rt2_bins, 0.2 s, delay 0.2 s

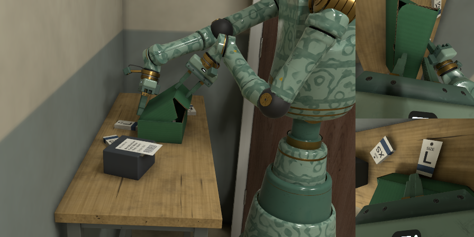R 603 19 67, 22 33 -92, 25 -93 -27, 0. L 450 17 157, 64 -5 -77, 77 -5 64, 38. Base. Camera 426 1348 542, 3 -94 -35, -100 -4 3

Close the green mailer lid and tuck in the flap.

0 128 128 128 128 128 128 245 131 130 132 129 133 129 127 128 128 128
